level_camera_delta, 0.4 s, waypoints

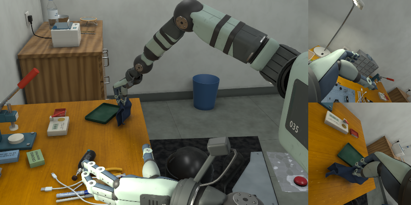R -126 549 1128, -1 100 1, -84 -1 54, 0, tips 13 31 106, 21 44 106, 5 45 106, -8 35 52. L -55 294 407, -45 -3 89, 89 -4 45, 81, tips 13 10 103, 18 -89 104, 3 -89 105, -11 -90 102. Camera 628, 0 44 90, 100 0 0

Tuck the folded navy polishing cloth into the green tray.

R449527531504491508499t500510497i498494498m500495498r500500500 L500500500500500500500
